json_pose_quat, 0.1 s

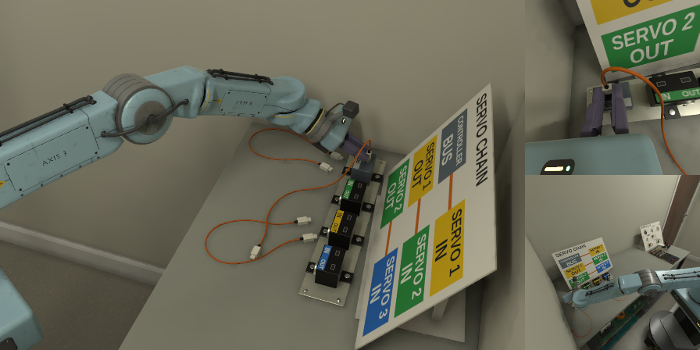R 847 -206 67, 41 -77 -48, -88 -47 0, 12. Camera 97 -732 855, 49 54 -69, 74 -68 -1
{"arm": {"position": [0.847, -0.206, 0.067], "rotation": [0.262, 0.739, -0.443, 0.435], "gripper": 0.012}}

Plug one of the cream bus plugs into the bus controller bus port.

{"arm": {"position": [0.848, -0.207, 0.063], "rotation": [0.260, 0.743, -0.443, 0.428], "gripper": 0.000}}
